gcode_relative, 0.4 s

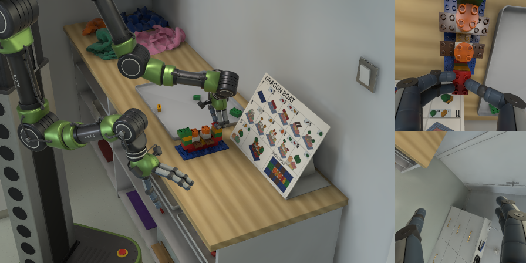R 560 -268 1024, 75 -7 -66, 66 -5 75, 126, tips 0 -75 146, 12 74 147, -12 74 147. L 494 360 856, -3 3 -100, -68 73 4, 15, tips 0 16 129, 12 -16 130, -12 -16 130. Base. Camera 1057 -1452 2106, -28 78 -56, 94 33 0

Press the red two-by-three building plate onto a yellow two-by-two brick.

T2 G91 G1 X-1.7 Y-0.8 Z-9.3 A0.0 B0.0 C0.0 S0.0
